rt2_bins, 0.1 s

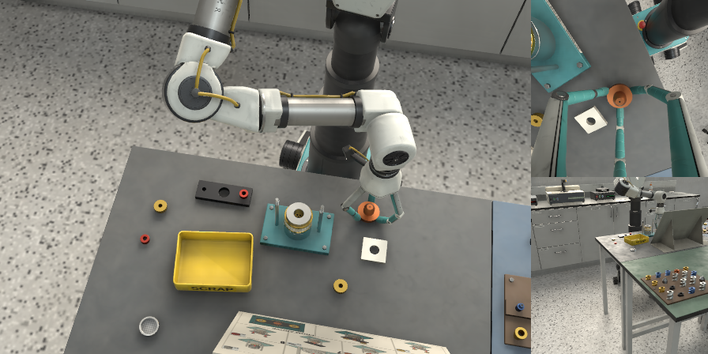R 286 133 794, 0 0 -100, -63 77 0, 40, tips 0 -28 198, 26 14 199, -19 12 198. Base. Camera 941 133 2065, -46 -17 -87, -33 94 -1

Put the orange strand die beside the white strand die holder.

0 128 128 127 128 128 128 218 128 118 132 142 137 136 115 135 135 128 128 128
